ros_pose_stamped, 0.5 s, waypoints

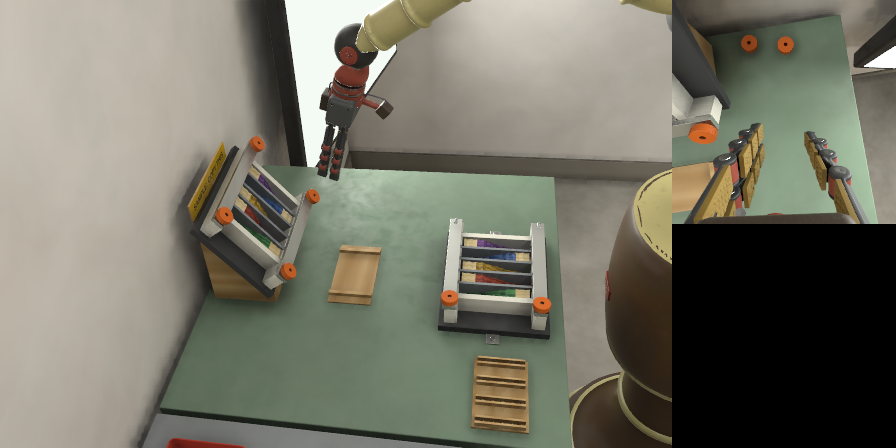R 765 -127 126, 24 -3 -97, -11 -99 0, 49. Base. Camera 451 1081 1022, 20 -73 -65, -98 -19 -8
pose: {position: {x: 0.7654, y: -0.1275, z: 0.1265}, orientation: {x: 0.991, y: -0.056, z: 0.124, w: 0.006}}
gripper: {position: 0.0487}
base: {forward: 0.0000, left: 0.0000, turn_left: 0.000}

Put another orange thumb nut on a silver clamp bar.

pose: {position: {x: 0.8923, y: -0.1624, z: 0.1155}, orientation: {x: 0.990, y: 0.003, z: 0.144, w: -0.001}}
